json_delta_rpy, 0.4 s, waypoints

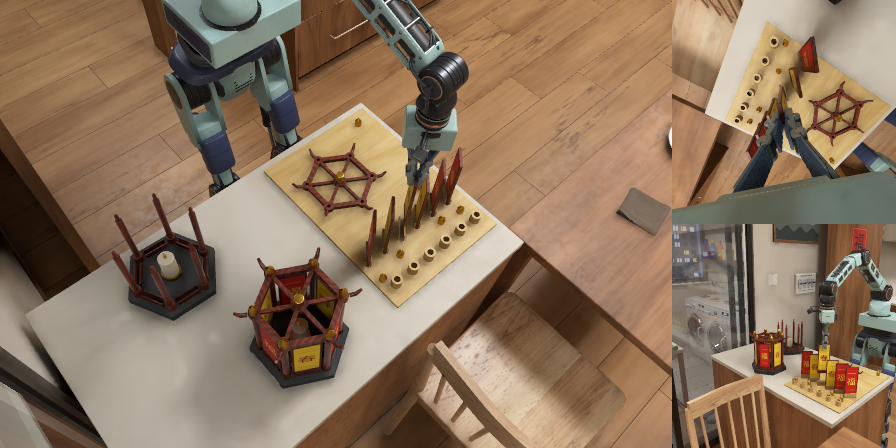R 647 28 234, 0 0 -100, -71 -71 0, 6. Base. Camera 1043 -599 1190, -37 37 -85, 66 75 4

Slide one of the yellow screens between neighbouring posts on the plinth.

{"arm": {"position": {"x": -0.7, "y": -7.2, "z": 144.4}, "rotation": {"roll": 0.0, "pitch": 0.0, "yaw": -1.0}, "grip": 0.00}, "base": {"forward": 0.0, "left": -0.2, "turn_left": 0.0}}
